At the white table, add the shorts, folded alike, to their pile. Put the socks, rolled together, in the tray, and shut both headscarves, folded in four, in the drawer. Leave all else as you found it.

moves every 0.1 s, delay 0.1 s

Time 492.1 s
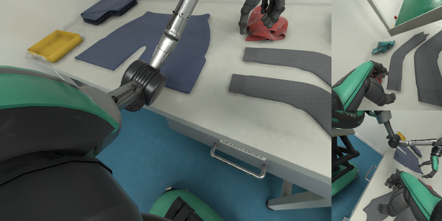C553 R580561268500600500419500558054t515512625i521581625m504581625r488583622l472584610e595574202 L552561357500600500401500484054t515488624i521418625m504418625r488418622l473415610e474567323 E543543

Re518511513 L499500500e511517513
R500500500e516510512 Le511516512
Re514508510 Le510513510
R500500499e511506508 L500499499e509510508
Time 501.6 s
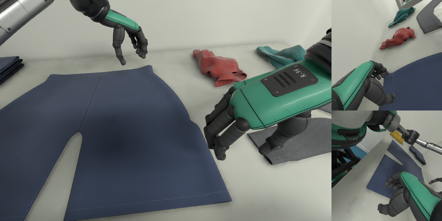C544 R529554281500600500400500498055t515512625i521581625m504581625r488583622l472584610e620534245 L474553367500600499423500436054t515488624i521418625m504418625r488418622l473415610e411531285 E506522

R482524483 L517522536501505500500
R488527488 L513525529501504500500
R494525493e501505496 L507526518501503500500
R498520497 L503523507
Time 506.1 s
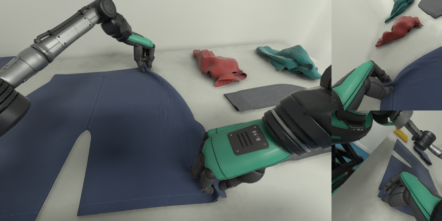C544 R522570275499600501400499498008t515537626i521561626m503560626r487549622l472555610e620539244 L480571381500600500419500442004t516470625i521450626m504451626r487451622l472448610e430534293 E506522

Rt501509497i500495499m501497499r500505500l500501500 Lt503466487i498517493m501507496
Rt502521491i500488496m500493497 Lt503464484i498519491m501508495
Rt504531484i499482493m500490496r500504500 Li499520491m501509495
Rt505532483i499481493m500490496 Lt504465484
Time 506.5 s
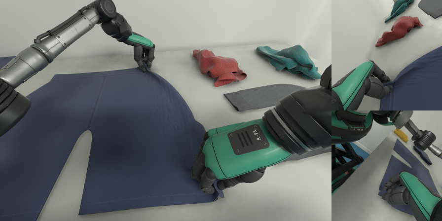C544 R522570275499600500400499498002t514542625i521560626m504558625r487551621l472553609e620539243 L480571381500600500419500442001t516467625i520450625m504450625r488453622l473451609e430534292 E506522

L500502501
hold
R500501500 L500501501t503465484m501510495
R499495499 L500499501
R497486499 L500496501
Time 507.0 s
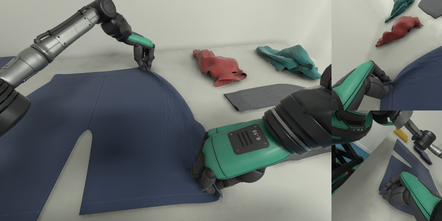C544 R522570275499600500400499498000t514544624i521560626m503558626r487552621l472555609e620539243 L480571381500600500419500442001t516466625i521450626m505450625r488453622l473451609e430534292 E506522

R496477499 L500492500
R493472499 L500490500
R491471498500499499500 L500489500
R487473498500497499500e488488520 L500490500
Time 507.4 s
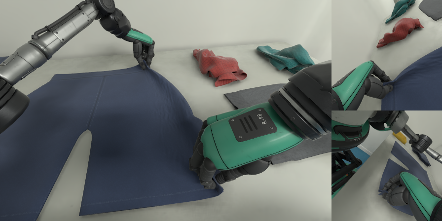C544 R520561275500600500400500498000t514544624i521559626m503559626r487553621l472555609e619537247 L480568381500600500419500442001t516466625i521449626m506450626r488453622l473451609e430533292 E506522

R484475498500496500500 L500489500
R482476498500495500500 L500489500
R481476497500495500500 L500490500
R481476498500495500500 L500490500
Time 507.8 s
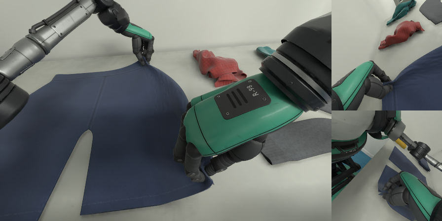C544 R514551274500600500400500492000t514544624i521559626m503558626r487553621l472555609e613533256 L480564381500600500419500441001t516466625i521449626m506450626r488453622l473451609e431531293 E506522

R481476498500495500500 L500490500
R481476498500495500500 L500489499
R481476497500495500500 L500490499
R483478498500495500500e481486515 L500491500
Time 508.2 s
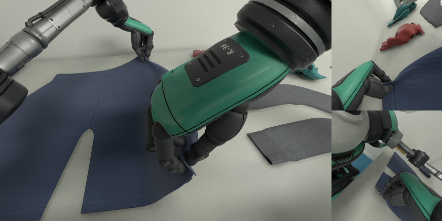C544 R506541274500600500401500485000t514544624i521559626m503558626r487553621l472555609e604529264 L480560381500600500419500442001t516466625i521449626m506450626r488453622l473451609e432529293 E506522

R487483498e486488510 L500493500
R492489499500498501500e492492505 L500495500
hold
hold
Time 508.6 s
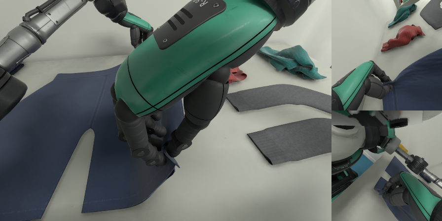C544 R501535273500600500402500481000t514544624i521559626m503558626r487553621l472555609e598524269 L480558381500600500419500442001t516466625i521449626m506450626r488453622l473451609e433528293 E506522

hold
hold
hold
hold
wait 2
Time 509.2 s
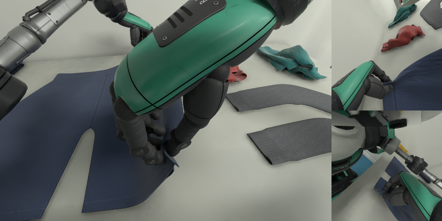C544 R501535273500600500402500481000t514544624i521559626m503558626r487553621l472555609e598524269 L480558381500600500419500442001t516466625i521449626m506450626r488453622l473451609e433528293 E506522

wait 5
B500502500
B498509500
B496519500
B494530500
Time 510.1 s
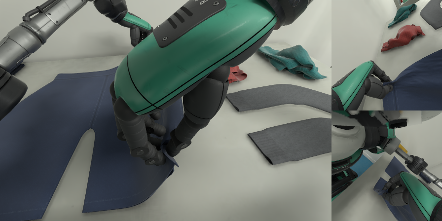C544 R501535273499600500402499481000t514544624i521559626m503558626r487553621l472555609e598524269 L479558381500600500419500442001t516466625i521449626m506450626r488453622l473451609e432528293 E506522

R496499498500500499500 B492540500
B490549500
B488556500
B488561500
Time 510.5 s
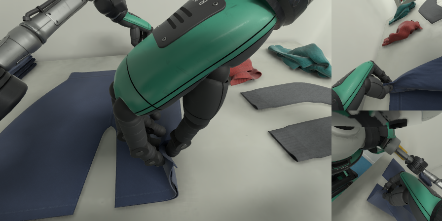C544 R501535273500600500402500481000t514544624i521559626m503558626r487553621l472555609e598524269 L480558381500600500419500442001t516466625i521450626m506450626r488453622l473451609e432527293 E506522

B487564500
B487565500
B487564500
B488560500
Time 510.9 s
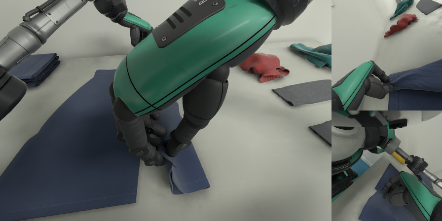C544 R501535273500600500402500481000t514544624i521559626m503558626r487553621l472555609e598524269 L480558381500600500419500442001t516466625i521450626m506450626r488453622l473451609e433528293 E506522

B489555501
B490548501
B492539500
B494529500
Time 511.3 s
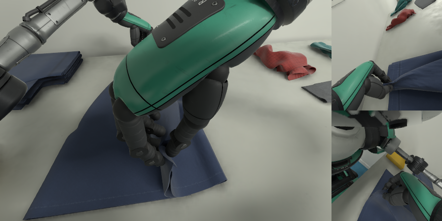C544 R501535273500600500402500481000t514544624i521559626m503558626r487553621l472555609e599524269 L480558381500600500419500442001t516466625i521450626m506450626r488453622l473451609e433528293 E506522

B496518500
B499508500
hold
hold
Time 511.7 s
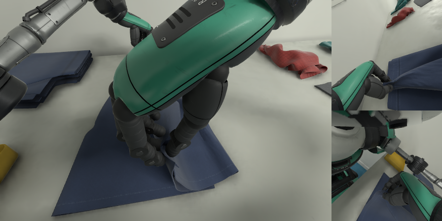C544 R501535273500600500402500481000t514544624i521559626m503558626r487553621l472555609e599524269 L480558381500600500419500442001t516466625i521450626m506450626r488453622l473451609e433528293 E506522

hold
hold
hold
hold
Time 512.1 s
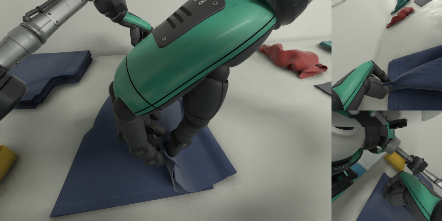C544 R501535273500600500402500481000t514544624i521559626m503558626r487553621l472555609e598524269 L480558381500600500419500442001t516466625i521450626m506450626r488453622l473451609e433528293 E506522

hold
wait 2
E506505
E521517
E536529
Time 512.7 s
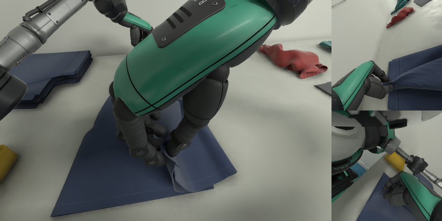C544 R501535273500600500402500481000t514544624i521559626m503558626r487553621l472555609e598524269 L480558381500600500419500442001t516466625i521450626m506450626r488453622l473451609e433528293 E506522

E537529
hold
hold
hold
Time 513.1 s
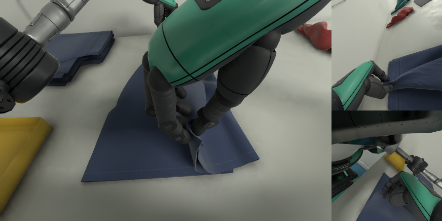C550 R507533274500600500400500493000t514544624i521559626m503558626r487553621l472555609e603522258 L499556384500600500412500452001t516466625i521450626m506450626r488453622l473451609e442526302 E513528

hold
hold
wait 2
R495502500500499500500 L499500500
R489505500 L497501500501500499500
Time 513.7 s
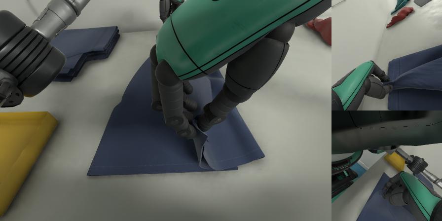C550 R508533274500600500400500495000t514544624i521559626m503558626r487553621l472555609e603522257 L501556384500600500412500453001t516466625i521450626m506450626r488453622l473451609e443526303 E514529

R482508501500498500500 L494502500501500498500
R477510501500497500500 L492503500501501497500
R474512501500496500500 L493503500501501497500
R474513501500496500500 L493503500502501497500
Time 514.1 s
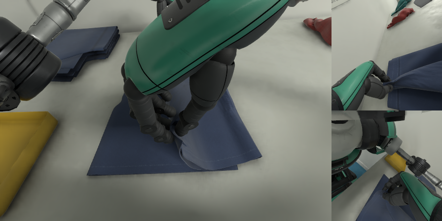C550 R500537275500600500400500491000t514544624i521559626m503558626r487553621l472555609e599523261 L499557384503600501411503454001t516466625i521449626m506450626r488453622l473451609e440527303 E514529

R474512502500497500500 L493503500502501497500
R474512502500497500500e481500512 L493503501501501497500
R474512502501497500500e481499511 L493504500501501497500
R475512501501496501500e481501511 L493503500501500497500
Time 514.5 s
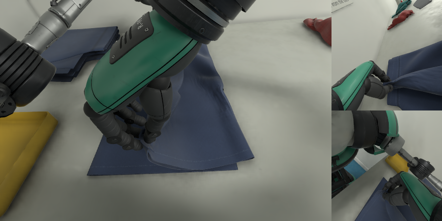C550 R490542276500600499401500487000t514544624i521559626m503558626r487553621l472555609e591524267 L497559385507600503411507455001t516466625i521449626m506450626r488453622l473451609e435530302 E514529

R475512501500496501500e480503511 L493503500502500497500
R475512502500497500500 L493504501501501497500
R475513502501497499500 L493503501502501497500
R476516501501497498500 L493503500502500496500
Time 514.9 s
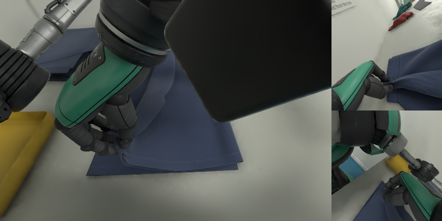C550 R480547276501600500402501482000t514544624i521559626m503558626r487553621l472555609e582524271 L494560385511599505411512456001t516466625i521449626m506450626r488453622l473451609e431533302 E514529

R477517500501497497500 L495504500502500496500
R478518501501498496500 L496506500501500496500
R479519501501498496500 L496506500502500496500
R479520501501498496500 L496506499502500496500
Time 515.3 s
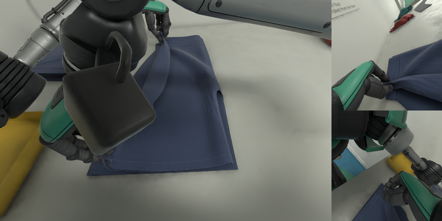C550 R471554277505600501403506478000t514544624i521559626m503558626r487553621l472555609e573524275 L492562385516598508412518456001t516466625i521449626m506450626r488453622l473451609e427536301 E514529

R480520500502498495500 L496505499502500496500
R482520500502498494500e477495503 L496506500502500496500
R486518500502499494500e480491502 L497505500502500496500
R490514500502500495500e485490501 L498503500
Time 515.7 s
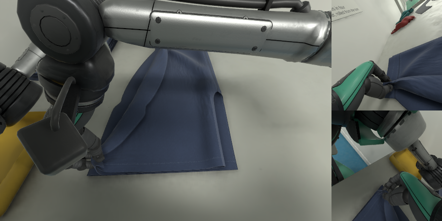C550 R464563278513599503404513476000t514544624i521559626m503558626r487553621l472555609e563525277 L491565386521597511413524457001t516465625i521449626m506450626r488453622l473451609e424539299 E514529

R495508500502500497500e493493500 L499502499
Re497497500
hold
hold
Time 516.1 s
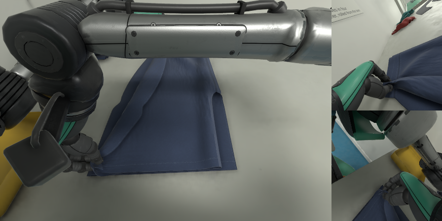C550 R462565278517598505405517476000t514544624i521559626m503558626r487553621l472555609e559521277 L491565385523597511413525457001t516465625i521449626m506450626r488453622l473451609e422540299 E514529

hold
hold
Rt505529485i499483493 L500500500t503467485i498520491m499509495r500499500l499500501
Rt503516492i499490496m501496497r500504501l500504501 L500500500t501478491i499510496m499502497r499493500l498494501
Rt501496499i499501499m501504499r500511500l499507500 Lt500496498i500494499m499490500r500488501l499489501
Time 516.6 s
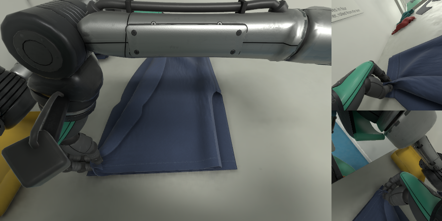C550 R462565278517598505405517476000t514544624i522559626m503558626r487553621l472555609e559522277 L491565385523597511413525457001t516465625i521449626m505450626r488453622l473451609e423540299 E514529

Rt500484501i499507500m501508500r500509500l500509500 Lt499507500i500486500m500483501r500486500l500483500
Rt501482501i499508500m500508500r500508499 Lt499510500i500485499m500488499r501491499
Rt501485501r500506500l500508500 Lt499512501i500487499m500492499r500493499
Rt500495500i500502500l501505500 Lt500504500i500496499m500498499r500494500l501496499
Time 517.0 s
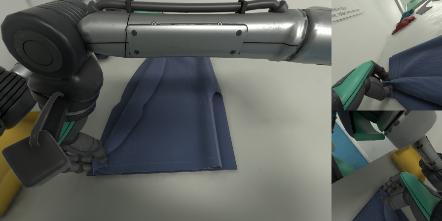C550 R462565278517598505405517476018t515532624i521564625m504565625r487562621l472563609e559522277 L491565385523597511413525457018t515469624i521437626m504435626r487439622l472435610e423540299 E514529

hold
Rt500502500 Li500502500
Rt500501500l500501500 Li500501501
hold
hold
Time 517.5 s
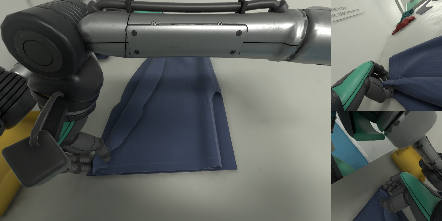C550 R462565278517598505405517476025t515527624i521567625m504567625r487567622l473569609e559522277 L491565385523597511413525457025t515473624i521433625m504433625r487433622l473431609e423540299 E514529

hold
R497500500e496497500 L497499499
R493500501e494491499 L493499499
R489499502e488487499 L488499499
R486498503e486484498 L485499498
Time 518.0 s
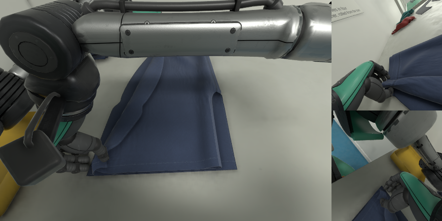C550 R460565278517598505405517476025t515527624i521567625m504567625r487567622l473569609e558520277 L489565385523597511413525457025t515473624i521433626m504433625r487433622l473431609e422541298 E514529

R485499503e484485498 L483499498
R484498504e485489498 L484497498
R488495504e488495499 L487495498
R491491503499500501500e493497499 L491492499499500502500
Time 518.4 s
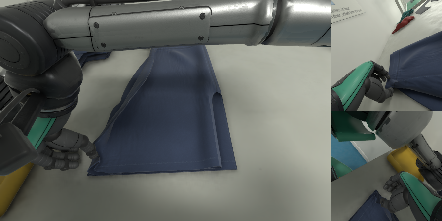C550 R454565280517598505405518476025t515527624i521567625m504567625r487567622l473569609e552515276 L483565385523597511413525457025t515473624i521433626m504433625r487433622l473431609e418541297 E514529

R495487503499500502500e497496499 L495487500498500504500
R497486503500500503500e500491498 L497484500497500505500
R499487502e503488497 L499486500498500505500
R500490502e501488497 L499490500499500504500
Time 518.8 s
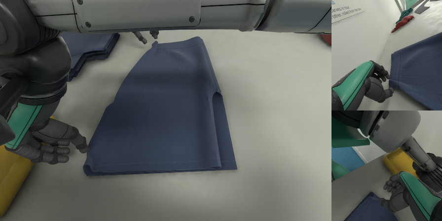C550 R452560281514599504404515476025t515527624i521567625m504567625r487567622l473569609e550513276 L480560385518598509412520456025t515473624i521433626m504433625r487433622l473431609e418538298 E514529

R500495501 L500495500
R500498500499500500500
L500499500
hold
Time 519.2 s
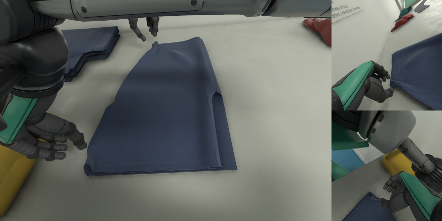C550 R452558281514599503404514475025t515527624i521567625m504567625r487567622l473569609e550510275 L480558385515598508412517456025t515473624i521433626m504433625r487433622l473431609e420535298 E514529

hold
hold
R509498502500502501500t500497500i500503500m500503500r500503500l500503500 L503499499499500500500t500503500i500497499m500497500r500496500l500496500
R519495505500505502500t500491500i500509500m500508500r500509500l500509500 L506499498499499501500t500509500i500491499m500491500r500490500l500491500
R532492508500508503500t500486500i500514500m500513500r500511500l501511500 L510498497499498502500t500514500i500486500m500486500r500489500l500489500
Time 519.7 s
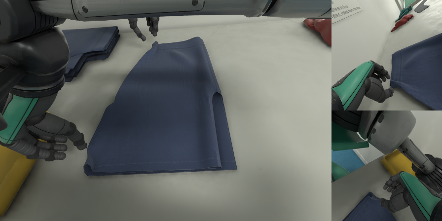C550 R453558281514599503404514476026t515527624i521567625m504568625r487567622l473570609e551510275 L480558385516598508412517456026t515474624i521433625m504433625r487433622l473430609e421535299 E514529

R541490509500509503500t500484500i500515500m500515500r500512500l501513500e546495494 L512497496499498502500t500515500i500485500m500485500r500488500l500488501
R546489510500510504500t500489500r500511500e551495490 L513496496499498502500t500511500r500489500
R547489511500510503500l500505500 L513497496499498502500i500495500
R546489511499511503500i500502500l499503500 L513497496499497502500l500497499
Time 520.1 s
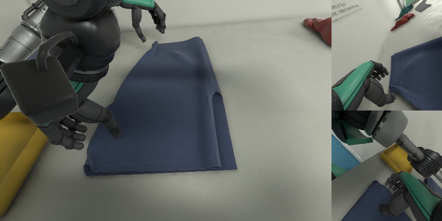C550 R468555285509600502401509488058t515510625i521583625m504583625r487582622l473584609e569509273 L485557383513599506413514454058t515490624i521417625m504416625r487418622l473415610e422534299 E514529

R546490511499510503500 L513497496498497502500
R546489511499510504500e544502479 L513497496499497502500
R546489511500510503500 L513497496499498502500l500499500
R545489511500511503500 L513497496499498502500
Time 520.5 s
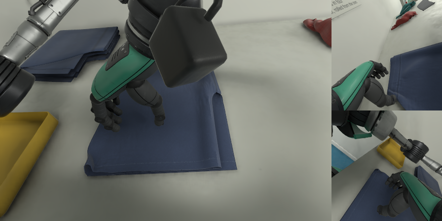C550 R486551289504600500400504502062t515508624i521585625m504585625r487585622l472588609e588510266 L490557382510599505414511450062t515492624i521415625m504415625r487414622l473413609e424533300 E514529

R544490512500511503500 L513496496498497502500
R541494520499513502500 L513497496499497502500
R538498527499514500500e519502483 L513497497499497502500
R535500532500515499500e513500487 L513497497499498502500
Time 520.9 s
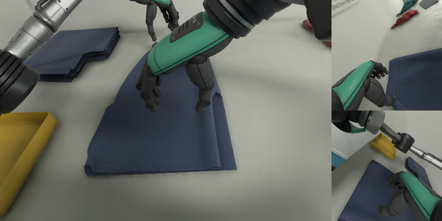C550 R504547295499600500402499518062t515508624i521585625m504585625r487585622l472588609e602513256 L495556381507600503416507447062t515492624i521415625m504415625r487414622l473412609e427532301 E514529

R534499533500515499500e511498488 L513497496498498502500
R535500533500516500500 L512497496499498502500
R535499533501516500500 L513496496499497502500e508492502
R535499532501516499500 L513496496499497502500e509491502
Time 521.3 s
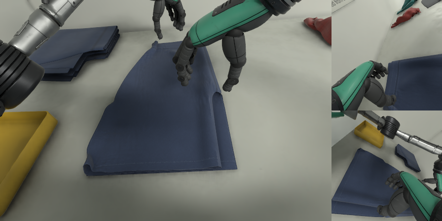C550 R518547308500600500408500539062t515508624i521585625m504585625r487585622l472588609e607512251 L500554379504600501417504444062t515492624i521415625m504415625r487414622l473412609e430530302 E514529

R534499532500515499500 L513497496499497502500
R535500532500515499500 L513497496499498502500
R535501533500515500500 L513498497498498502500
R532500535500516500500 L513497497498497502500
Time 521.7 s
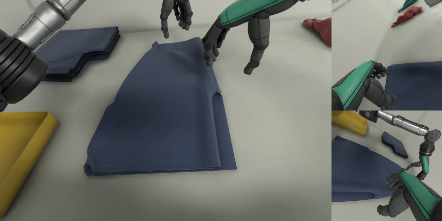C550 R532547321500600500418500558062t515508624i521585625m504585625r487585622l472588609e609513249 L505553378501600500419501441062t515492624i521415625m504415625r487414622l473412609e434528302 E514528

R527501537500516499500e493495507 L513497496499497502500
R520502540499516498500 L512496496499498502500
R516503544499516497500 L512497496499498502500
R514505546498516498500 L513497496499497502500
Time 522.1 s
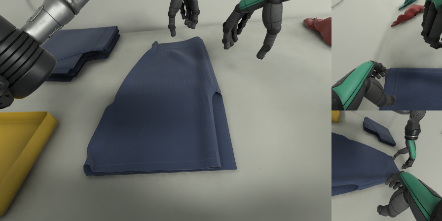C550 R544547336500600498433501574062t515508624i521585625m504585625r487585622l472588609e607512251 L510552376498600498421497438062t515492624i521415625m504415625r487414622l473412609e439526303 E514529

R514505546498516498500 L513497496499497502500
R513504545498516498500e469497525 L513496497499498502500
R512503544498515497500e464497525 L512497496499498502500
R510503537499512498500e467499522 L510498496499498502500
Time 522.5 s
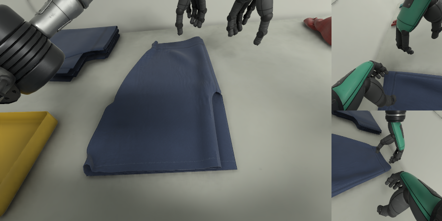C550 R550549353502600494451506587062t515508624i521585625m504585625r487585622l472588609e596512261 L515551375496600496424494436062t515492624i521415625m504415625r487414622l473412609e444524303 E514529

R508503527500509498500 L507498498499498502500
R504502514500505499500 L505499499
hold
R499499500
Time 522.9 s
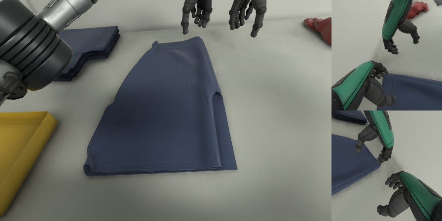C550 R553551365503600491463509593062t515508624i521585625m504585625r487585622l472588609e586512267 L519551374493600494425491434062t515492624i521415625m504415625r487414622l473412609e448522303 E514529

R499499500
hold
hold
B501499505
B506496519
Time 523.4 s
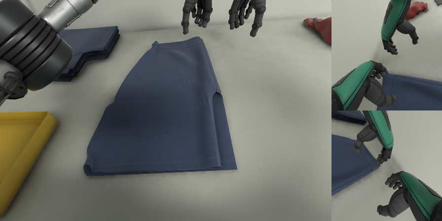C550 R553551365503600492463509593062t515508624i521585625m504585625r487585622l472588609e585512268 L519551374493600494425491434062t515492624i521415625m504415625r487414622l473412609e448522303 E514529

B511491538
B516488554
B518486559
B517488554
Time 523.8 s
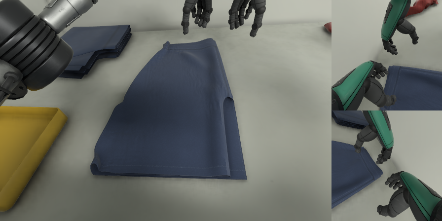C550 R553551365503600492463509593062t515508624i521585625m504585625r487585622l472588609e585512268 L519551374493600494425491434062t515492624i521415625m504415625r487414622l473412609e448522303 E514528

B512491540
L500498498 B506496521
hold
hold
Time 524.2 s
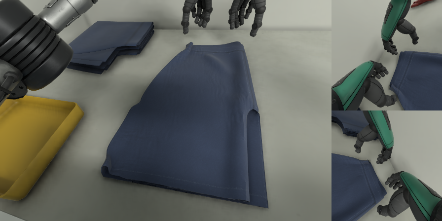C550 R553551365503600491463509593062t515508624i521585625m504585625r487585622l472588609e585512267 L518551374493600494425491434062t515492624i521415625m504415625r487414622l473412609e448522302 E514529

hold
hold
hold
hold
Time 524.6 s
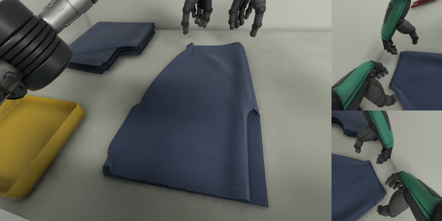C550 R553551365503600492463509593062t515508624i521585625m504585625r487585622l472588609e585512268 L519551374493600494425491434062t515492624i521415625m504415625r487414622l473412609e448522303 E514529

hold
E499500
E486498
E463493
E444489
E441488
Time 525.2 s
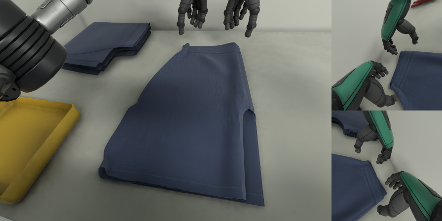C550 R548551367503600492460509591062t515508624i521585625m504585625r487585622l472588609e583512271 L513551374494600494428491431062t515492624i521415625m504415625r487414622l473412609e445522300 E512528

hold
hold
hold
hold
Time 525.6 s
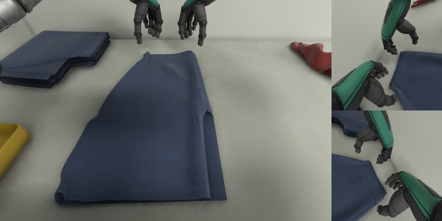C549 R522551373505600493444509582062t515508624i521585625m504585625r487585622l472588609e574512284 L486551373495600493442491419062t515492624i521415625m504415625r487414622l473412609e433523289 E501526

hold
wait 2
R499503502 L501503501
R497506505501500500500 L503507503501500499500
R495511509501500501500 L505512506
